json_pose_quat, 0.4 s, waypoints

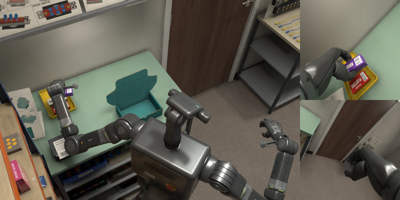R 484 -303 1014, 34 25 -91, 73 54 42, 28, tips 15 26 124, 21 68 125, 4 68 125, -13 69 122, -28 71 109. L 144 776 986, 10 11 -99, -70 -70 -15, 33, tips 15 -22 124, 23 -71 125, 7 -71 125, -10 -42 56, -22 -41 51. Base. Camera -584 -225 2360, 54 31 -78, 52 -86 2
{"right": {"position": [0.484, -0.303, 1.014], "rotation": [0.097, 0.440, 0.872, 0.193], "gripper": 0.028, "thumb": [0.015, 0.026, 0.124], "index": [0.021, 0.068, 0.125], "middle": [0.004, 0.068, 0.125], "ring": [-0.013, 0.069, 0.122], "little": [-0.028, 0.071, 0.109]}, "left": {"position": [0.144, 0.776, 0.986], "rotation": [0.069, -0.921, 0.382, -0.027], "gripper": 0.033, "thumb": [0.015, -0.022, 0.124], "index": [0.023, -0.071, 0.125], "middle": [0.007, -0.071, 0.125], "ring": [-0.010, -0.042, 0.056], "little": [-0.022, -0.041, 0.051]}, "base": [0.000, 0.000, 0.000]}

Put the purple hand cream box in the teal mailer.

{"right": {"position": [0.484, -0.304, 1.014], "ring": [-0.012, 0.068, 0.122]}, "left": {"position": [0.117, 0.617, 0.989], "rotation": [0.058, -0.827, 0.558, -0.039], "gripper": 0.018, "thumb": [0.016, -0.038, 0.120], "index": [0.023, -0.063, 0.123], "middle": [0.006, -0.063, 0.122], "ring": [-0.010, -0.042, 0.057], "little": [-0.021, -0.040, 0.052]}}
